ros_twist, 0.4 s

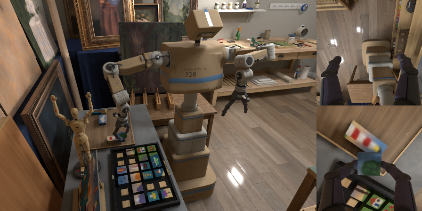R 193 -548 820, -16 -9 -98, -50 86 0, 46, tips 0 -31 146, 0 31 146. L 396 105 1023, 0 0 -100, 0 -100 0, 126, tips 0 75 146, 0 -74 147. Base. Camera 1248 -594 1648, -83 23 -50, 25 97 2

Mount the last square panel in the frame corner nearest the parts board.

right_twist: {linear: {x: 0.162, y: -0.036, z: -0.017}, angular: {x: 0.00, y: 0.00, z: 1.41}}
right_gripper: {position: 0.031}
right_thumb: {thumb_x: 0.000, thumb_y: 0.000, thumb_z: 0.000}
right_index: {index_x: 0.000, index_y: 0.000, index_z: 0.000}
left_twist: {linear: {x: 0.000, y: 0.000, z: 0.000}, angular: {x: 0.00, y: 0.00, z: 0.00}}
left_gripper: {position: 0.126}
left_thumb: {thumb_x: 0.000, thumb_y: 0.000, thumb_z: 0.000}
left_index: {index_x: 0.000, index_y: 0.000, index_z: 0.000}
cmd_vel: {linear: {x: 0.000, y: 0.000}, angular: {z: 0.000}}
